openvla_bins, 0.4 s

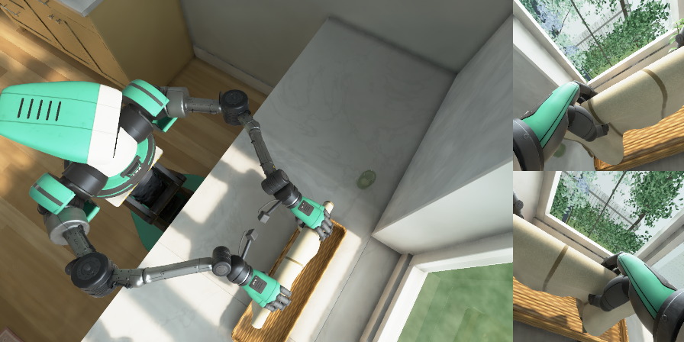R 64 350 931, 36 44 82, 75 39 -53, 40, tips 14 20 124, 21 76 125, 4 75 125, -13 77 122, -27 72 109. L 178 192 986, 26 59 76, -79 -32 52, 43, tips 13 -18 124, 21 -76 125, 4 -75 125, -12 -79 122, -28 -72 109. Base. Camera 2082, -2 -36 -93

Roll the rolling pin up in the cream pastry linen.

149 182 127 113 148 124 67 128 128 128 128 128 128 128 128 128 128 128 128 128 128 128 149 183 127 113 146 118 75 128 128 128 128 128 128 128 128 128 128 128 128 128 128 128 128 128 128
